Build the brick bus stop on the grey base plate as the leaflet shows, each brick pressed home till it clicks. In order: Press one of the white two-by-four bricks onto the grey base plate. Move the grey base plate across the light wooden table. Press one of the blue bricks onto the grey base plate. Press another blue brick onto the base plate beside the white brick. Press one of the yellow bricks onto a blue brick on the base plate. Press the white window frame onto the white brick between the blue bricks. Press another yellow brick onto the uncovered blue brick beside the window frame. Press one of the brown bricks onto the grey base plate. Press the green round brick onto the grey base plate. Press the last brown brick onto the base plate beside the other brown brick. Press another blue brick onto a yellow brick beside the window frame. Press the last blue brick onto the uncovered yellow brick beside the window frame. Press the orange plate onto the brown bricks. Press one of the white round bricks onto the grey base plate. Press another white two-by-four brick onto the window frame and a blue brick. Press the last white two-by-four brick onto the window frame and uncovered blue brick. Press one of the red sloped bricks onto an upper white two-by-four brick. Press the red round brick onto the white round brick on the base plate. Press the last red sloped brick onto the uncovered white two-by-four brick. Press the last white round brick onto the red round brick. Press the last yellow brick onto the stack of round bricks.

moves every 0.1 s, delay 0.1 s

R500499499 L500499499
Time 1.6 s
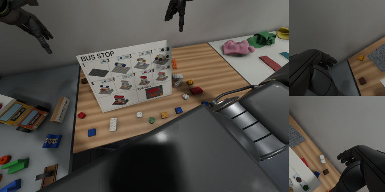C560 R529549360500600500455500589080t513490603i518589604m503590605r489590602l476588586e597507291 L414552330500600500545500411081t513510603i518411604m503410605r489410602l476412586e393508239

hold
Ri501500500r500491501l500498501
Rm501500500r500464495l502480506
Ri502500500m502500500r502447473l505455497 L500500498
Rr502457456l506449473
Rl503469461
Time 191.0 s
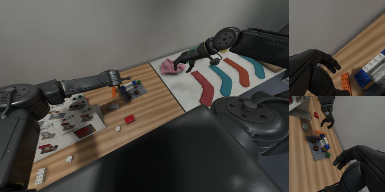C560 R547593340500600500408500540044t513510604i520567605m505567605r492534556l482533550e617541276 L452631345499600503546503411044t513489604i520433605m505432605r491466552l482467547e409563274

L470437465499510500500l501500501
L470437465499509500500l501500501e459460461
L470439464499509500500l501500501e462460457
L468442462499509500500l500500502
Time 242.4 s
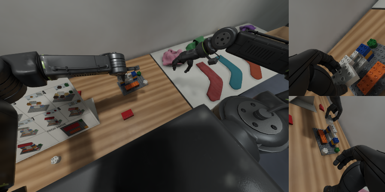C560 R546594341500600500408500539044t513511604i520568605m505568605r491534555l482532550e617548278 L469607342500600499537500407026t513479604i521441605m507441605r491465548l482466543e416541279

L522490555501492499500m498517493r500499499l500499500e555529520
L517515544501492500500e550536515
L510537528501493500500e540544510
L504546513501494500500e526544504
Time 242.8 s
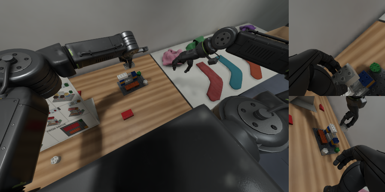C560 R546594341500600500408500539044t513511604i520568605m505568605r491534555l482532550e617548278 L476601360500600499545499411026t513479604i521441605m506441605r491465547l482465543e433547285

L500545504501495500500
L498534500
L498521498
hold
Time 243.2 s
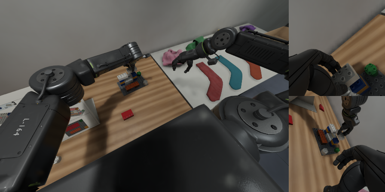C560 R546594340500600500408500539044t513511604i520568605m505568605r491534555l482532550e617548278 L478615363501600499550499413026t513479604i521441605m506441605r491464547l482465543e439559285

hold
hold
hold
hold
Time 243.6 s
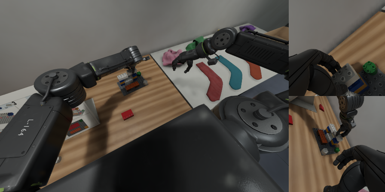C560 R546594340500600500408500539044t513511604i520568605m505568605r491534555l482532550e617548278 L477618363500600500550499414026t513479604i521441605m506441605r491464547l482465543e440560285

L498502497501500500500
L496504495
L496505495e495509498
L497503496501500500500e496510498
L498502498e498508498
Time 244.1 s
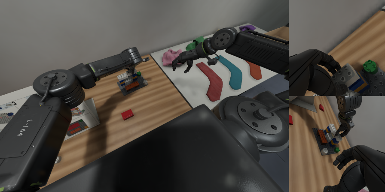C560 R546594340500600500408500539044t513511604i520568605m505568605r491534555l482532550e617548278 L476619362500600500550500414026t513479604i521441605m506441605r491464547l482465543e438561285

L499501498e500506499
L499501499
L499502498
L499503498
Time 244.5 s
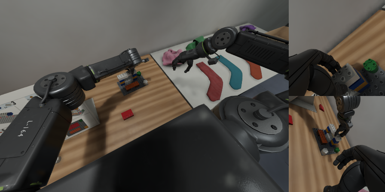C560 R546594341500600500408500539044t513511604i520568605m505568605r491534555l482532550e617548278 L476619362500600501550501414026t513479604i521441605m506441605r491464547l482465543e437563285

L499504498
hold
hold
hold
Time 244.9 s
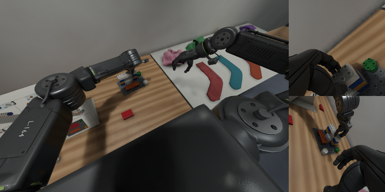C560 R546594341500600500408500539044t513511604i520568605m505568605r491534555l482532550e617548278 L476620362500600501550501414026t513479604i521441605m506441605r491464547l482465543e437564285

L500501499t504475491i498513496m499513495
L500500499t501491498i499505499m500505499
L500499499t500501500i500499500m500499500
L500498499t500501500i500499500m500499500
L500494499t500501500i500498500m500498500
L500488498t500501500i500498500m500498500
